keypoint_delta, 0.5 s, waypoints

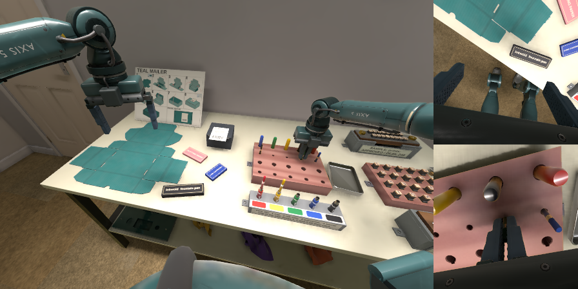R 345 444 468, 1 100 0, 98 -1 -21, 6. L -226 233 357, 0 100 0, 98 0 19, 110. Base. Camera 514, 0 64 77, 100 0 0

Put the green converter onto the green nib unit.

R499471499506501500494501503 L500500500 B500500500
